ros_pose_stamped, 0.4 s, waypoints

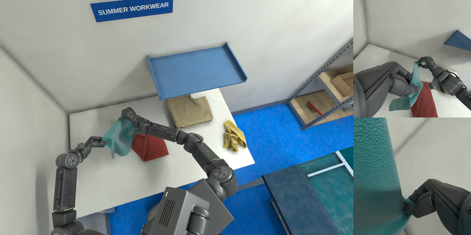R 729 -58 182, 60 12 -79, 78 14 62, 1, tips 16 26 105, 19 40 105, 6 39 106, -11 38 102, -23 47 92. L 573 105 301, -30 -84 -46, -92 13 36, 0, tips 14 -34 105, 19 -48 107, 4 -43 107, -10 -38 102, -23 -40 92. Base. Camera 119 49 1214, 35 -32 -88, -59 -80 6
right_pose: {position: {x: 0.7295, y: -0.0584, z: 0.1822}, orientation: {x: 0.604, y: 0.728, z: 0.252, w: 0.206}}
right_gripper: {position: 0.0009}
right_thumb: {thumb_x: 0.0159, thumb_y: 0.0260, thumb_z: 0.1055}
right_index: {index_x: 0.0185, index_y: 0.0399, index_z: 0.1048}
right_middle: {middle_x: 0.0065, middle_y: 0.0391, middle_z: 0.1058}
right_ring: {ring_x: -0.0106, ring_y: 0.0376, ring_z: 0.1024}
right_little: {little_x: -0.0228, little_y: 0.0467, little_z: 0.0916}
left_pose: {position: {x: 0.5726, y: 0.1050, z: 0.3005}, orientation: {x: 0.628, y: -0.580, z: 0.205, w: 0.476}}
left_gripper: {position: 0.0000}
left_thumb: {thumb_x: 0.0136, thumb_y: -0.0338, thumb_z: 0.1050}
left_index: {index_x: 0.0192, index_y: -0.0482, index_z: 0.1072}
left_middle: {middle_x: 0.0044, middle_y: -0.0428, middle_z: 0.1074}
left_ring: {ring_x: -0.0104, ring_y: -0.0383, ring_z: 0.1021}
left_little: {little_x: -0.0228, little_y: -0.0398, little_z: 0.0919}
base: {forward: 0.0000, left: 0.0000, turn_left: 0.000}

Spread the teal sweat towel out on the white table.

right_pose: {position: {x: 0.7261, y: -0.0614, z: 0.1827}, orientation: {x: 0.593, y: 0.736, z: 0.254, w: 0.207}}
right_gripper: {position: 0.0000}
right_thumb: {thumb_x: 0.0149, thumb_y: 0.0521, thumb_z: 0.0954}
right_index: {index_x: 0.0154, index_y: 0.0263, index_z: 0.0983}
right_middle: {middle_x: 0.0043, middle_y: 0.0313, middle_z: 0.1018}
right_ring: {ring_x: -0.0106, ring_y: 0.0377, ring_z: 0.1024}
right_little: {little_x: -0.0227, little_y: 0.0463, little_z: 0.0910}
left_pose: {position: {x: 0.5618, y: 0.0993, z: 0.3011}, orientation: {x: 0.626, y: -0.582, z: 0.207, w: 0.476}}
left_thumb: {thumb_x: 0.0146, thumb_y: -0.0516, thumb_z: 0.0976}
left_index: {index_x: 0.0167, index_y: -0.0316, index_z: 0.1007}
left_middle: {middle_x: 0.0040, middle_y: -0.0343, middle_z: 0.1033}
left_ring: {ring_x: -0.0104, ring_y: -0.0390, ring_z: 0.1021}
left_little: {little_x: -0.0226, little_y: -0.0405, little_z: 0.0919}
base: {forward: 0.0000, left: -0.0002, turn_left: 0.000}
